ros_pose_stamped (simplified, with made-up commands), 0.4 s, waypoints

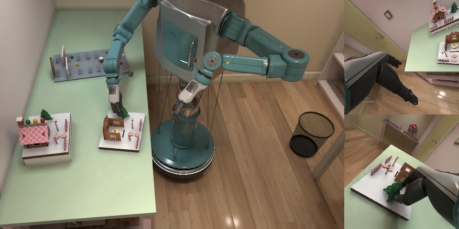R 451 -71 60, -7 22 -97, 79 60 8, 9, tips 16 30 124, 15 65 125, 6 43 73. L 412 294 313, 0 0 -100, -100 0 0, 96, tips 15 12 123, 21 -106 124, 4 -106 125. Base. Camera 1069 779 1162, -52 -44 -73, -68 73 6
right_pose: {position: {x: 0.4514, y: -0.0713, z: 0.0604}, orientation: {x: -0.438, y: -0.892, z: -0.084, w: 0.078}}
right_gripper: {position: 0.0094}
right_thumb: {thumb_x: 0.0155, thumb_y: 0.0296, thumb_z: 0.1242}
right_index: {index_x: 0.0151, index_y: 0.0646, index_z: 0.1251}
right_middle: {middle_x: 0.0063, middle_y: 0.0433, middle_z: 0.0734}
left_pose: {position: {x: 0.4117, y: 0.2937, z: 0.3132}, orientation: {x: 0.707, y: -0.708, z: 0.001, w: 0.000}}
left_gripper: {position: 0.0960}
left_thumb: {thumb_x: 0.0151, thumb_y: 0.0120, thumb_z: 0.1231}
left_index: {index_x: 0.0212, index_y: -0.1057, index_z: 0.1242}
left_middle: {middle_x: 0.0041, middle_y: -0.1062, middle_z: 0.1253}
base: {forward: 0.0000, left: 0.0000, turn_left: 0.000}

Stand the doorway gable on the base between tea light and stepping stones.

right_pose: {position: {x: 0.4513, y: -0.0711, z: 0.0841}, orientation: {x: -0.438, y: -0.892, z: -0.084, w: 0.078}}
right_gripper: {position: 0.0096}
right_thumb: {thumb_x: 0.0155, thumb_y: 0.0285, thumb_z: 0.1244}
right_index: {index_x: 0.0150, index_y: 0.0642, index_z: 0.1250}
right_middle: {middle_x: 0.0057, middle_y: 0.0435, middle_z: 0.0733}
base: {forward: 0.0000, left: 0.0001, turn_left: 0.000}
